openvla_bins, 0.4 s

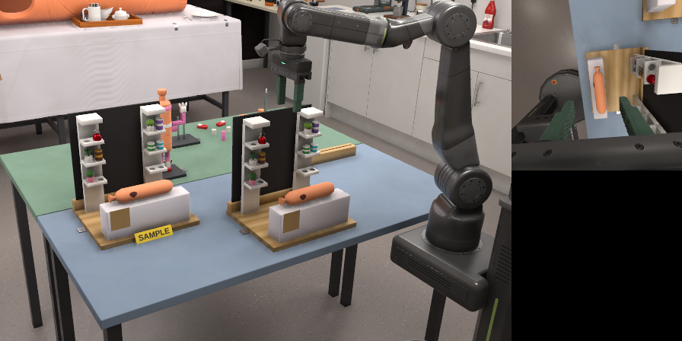R 85 -172 1506, -4 92 40, -54 -36 76, 60. Base. Camera 1607, 3 -92 -40

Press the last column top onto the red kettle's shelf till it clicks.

128 128 127 128 128 128 139 128 128 128
